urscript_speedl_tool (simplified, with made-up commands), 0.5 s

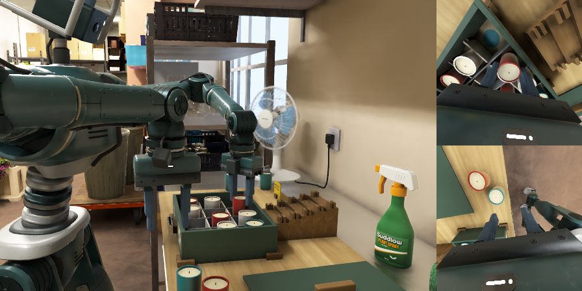R -89 244 631, 0 100 0, -96 0 -28, 50. L 65 307 971, 0 100 0, 71 0 -70, 45. Base. Camera 407, 0 16 99, 100 -1 0

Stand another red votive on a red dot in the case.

right: speedl(in_tool([0.000, 0.000, 0.000, 0.00, 0.00, 0.00]), a=5)
right: rq_move(139)
left: speedl(in_tool([0.000, 0.000, 0.038, -0.01, -0.02, 0.00]), a=5)
left: rq_move(116)
set_base([0.000, 0.000, 0.000])
